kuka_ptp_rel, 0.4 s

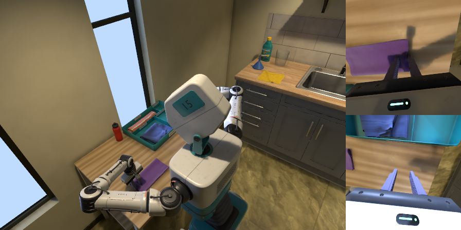R joints 118 67 -116 101 -77 86 31, 443 -364 142, 0 6 -100, 0 -100 -6, 44. L joints 98 43 -116 110 91 -64 -112, 420 164 16, 1 -10 -100, -4 99 -10, 30. Torso joints 329. Base. Camera -289 524 1132, 55 -56 -62, -75 -66 -7

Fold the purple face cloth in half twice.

L: PTP_REL {A1 -0.14, A2 -1.14, A3 0.14, A4 -0.29, A5 -0.29, A6 -0.25, A7 0.91}
L: GRIP(22.0)
